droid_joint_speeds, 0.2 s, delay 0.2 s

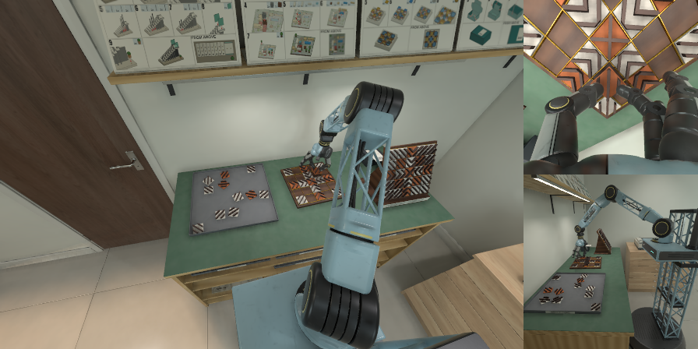R joints 33 56 10 81 -11 45 -65, 757 -358 80, -1 1 -100, 70 71 0, 21, tips 0 -24 176, 30 95 176, 0 20 178, -30 94 176. Torso joints 649. Base. Head -14 47. Camera 18 183 921, 66 -17 -73, -24 -97 0

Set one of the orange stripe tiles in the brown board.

[0.00, 0.00, 0.00, 0.00, 0.00, -0.01, 0.00, 0.96, 0.000, 0.000, 0.000, 0.000, 0.000, 0.000, 0.000, 0.000, 0.000, 0.000, 0.000, 0.000, 0.000, 0.000, 0.000, 0.00, 0.00, 0.00]
